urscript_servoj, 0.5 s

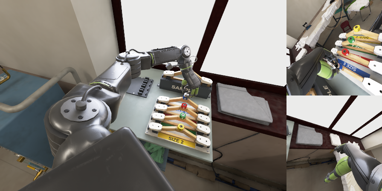R joints 94 27 -65 87 -120 97 -128, 578 -113 400, 0 0 -100, 100 0 0, 96, tips 15 -12 123, 21 106 124, 4 106 125, -13 107 122, -28 104 102. L joints 70 46 -74 54 115 -80 -88, 545 310 125, 0 0 -100, -1 100 0, 16, tips 16 -31 124, 25 -62 125, 6 -60 125, -10 -43 56, -22 -42 51. Torso joints 469. Base. Head 54 48. Camera 70 66 641, 39 54 -74, 81 -59 0
servoj([1.6417, 0.4724, -1.1260, 1.5212, -2.0887, 1.6851, -2.2388]) # right
rq_move(0) # right
set_thumb([0.015, -0.012, 0.123]) # right
set_index([0.021, 0.106, 0.124]) # right
set_middle([0.004, 0.106, 0.125]) # right
set_ring([-0.013, 0.107, 0.122]) # right
set_little([-0.028, 0.104, 0.102]) # right
servoj([1.2287, 0.7946, -1.2842, 0.9437, 2.0092, -1.3964, -1.5310]) # left
rq_move(213) # left
set_thumb([0.016, -0.031, 0.124]) # left
set_index([0.025, -0.062, 0.125]) # left
set_middle([0.006, -0.060, 0.125]) # left
set_ring([-0.010, -0.043, 0.056]) # left
set_little([-0.022, -0.042, 0.051]) # left
set_torso([0.469])
set_base([0.000, 0.000, 0.0000])
set_head([0.9438, 0.8335])

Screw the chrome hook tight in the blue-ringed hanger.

servoj([1.6422, 0.4726, -1.1254, 1.5231, -2.0878, 1.6864, -2.2376]) # right
servoj([1.3095, 0.5559, -1.3179, 0.5523, 1.9294, -1.7411, -2.0379]) # left
rq_move(254) # left
set_thumb([0.018, -0.055, 0.114]) # left
set_index([0.022, -0.048, 0.120]) # left
set_middle([0.006, -0.049, 0.120]) # left
set_little([-0.021, -0.041, 0.051]) # left
set_base([0.000, 0.000, 0.0002])
